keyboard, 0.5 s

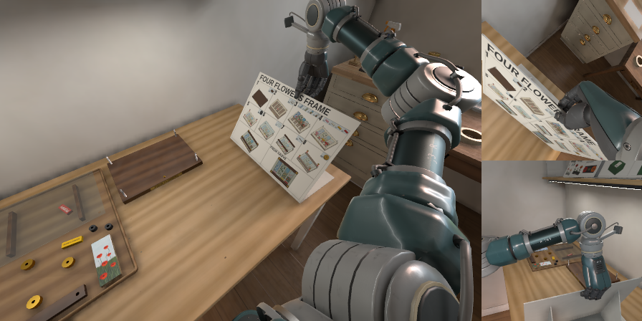R 192 307 597, -35 87 -35, 61 49 62, 0, tips 15 40 124, 20 53 125, 4 52 125, -13 51 120, -27 51 109. Base. Head -38 46. Camera 563, 0 72 69, 100 0 0

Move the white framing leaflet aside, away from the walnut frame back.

> d1 f2 w2 z5 thumb -1 -19 6 index -1 15 4 middle 0 10 2 ring 0 5 0 little 0 3 0
